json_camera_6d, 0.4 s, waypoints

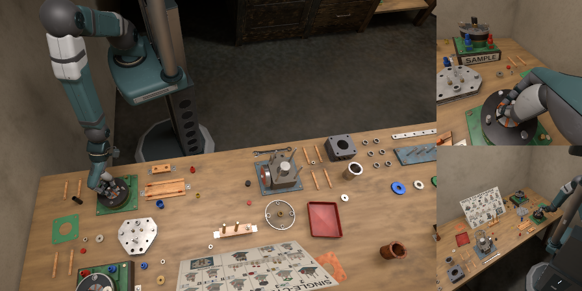R -395 174 980, 40 67 62, -66 68 -32, 0, tips 16 37 124, 17 52 125, 7 45 63. Base. Camera 1014, -1 -49 -87
{"arm": {"position": [-0.395, 0.174, 0.980], "rotation": [0.638, 0.286, -0.715, -0.659, 0.683, -0.315], "gripper": 0.000, "thumb": [0.016, 0.037, 0.124], "index": [0.017, 0.052, 0.125], "middle": [0.007, 0.045, 0.063]}, "base": [0.000, 0.000, 0.000]}

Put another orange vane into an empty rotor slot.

{"arm": {"position": [-0.392, 0.178, 0.983], "rotation": [0.638, 0.286, -0.715, -0.659, 0.683, -0.315], "gripper": 0.001, "thumb": [0.018, 0.044, 0.122], "index": [0.017, 0.046, 0.123], "middle": [0.007, 0.045, 0.063]}, "base": [0.000, 0.000, 0.000]}
